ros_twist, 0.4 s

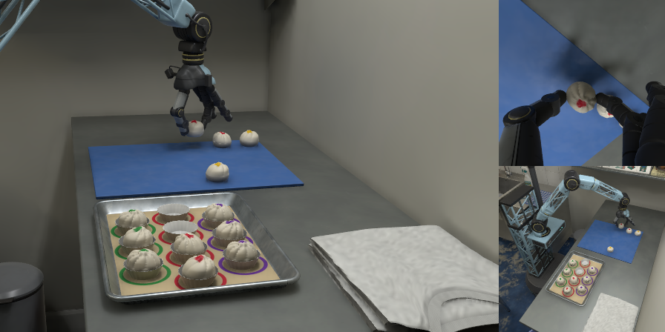R 711 372 76, 3 2 -100, 82 57 3, 49, tips 0 -38 176, 30 112 167, 0 34 178, -30 115 165. Base. Camera 367 -1397 523, 26 92 -30, 96 -27 3

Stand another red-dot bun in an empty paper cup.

twist: {linear: {x: 0.000, y: 0.000, z: 0.036}, angular: {x: 0.00, y: 0.00, z: 0.00}}
gripper: {position: 0.034}
thumb: {thumb_x: 0.000, thumb_y: 0.000, thumb_z: 0.000}
index: {index_x: 0.000, index_y: 0.000, index_z: 0.000}
middle: {middle_x: 0.000, middle_y: 0.000, middle_z: 0.000}
ring: {ring_x: 0.000, ring_y: 0.000, ring_z: 0.000}
cmd_vel: {linear: {x: 0.000, y: 0.000}, angular: {z: 0.000}}
